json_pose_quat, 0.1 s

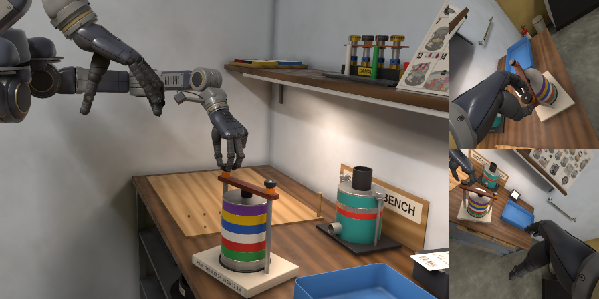R 339 -431 474, 0 0 -100, 100 0 0, 96, tips 15 -12 123, 21 106 124, 4 106 125, -13 107 122, -28 104 102. L 582 -80 272, 1 1 -100, -45 89 0, 32, tips 16 -23 124, 25 -70 125, 5 -70 125, -10 -41 59, -22 -40 53. Base. Camera 379 -1206 589, 17 96 -24, 99 -17 2
{"right": {"position": [0.339, -0.431, 0.474], "rotation": [0.001, -0.708, -0.706, 0.000], "gripper": 0.096, "thumb": [0.015, -0.012, 0.123], "index": [0.021, 0.106, 0.124], "middle": [0.004, 0.106, 0.125], "ring": [-0.013, 0.107, 0.122], "little": [-0.028, 0.104, 0.102]}, "left": {"position": [0.582, -0.080, 0.272], "rotation": [0.005, -0.232, 0.973, 0.003], "gripper": 0.032, "thumb": [0.016, -0.023, 0.124], "index": [0.025, -0.070, 0.125], "middle": [0.005, -0.070, 0.125], "ring": [-0.010, -0.041, 0.059], "little": [-0.022, -0.040, 0.053]}, "base": [0.000, 0.000, 0.000]}

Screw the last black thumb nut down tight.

{"left": {"position": [0.581, -0.082, 0.273], "rotation": [0.000, -0.398, 0.918, 0.003], "thumb": [0.016, -0.022, 0.124], "index": [0.024, -0.070, 0.125], "middle": [0.006, -0.070, 0.125], "ring": [-0.010, -0.041, 0.063], "little": [-0.021, -0.040, 0.057]}}
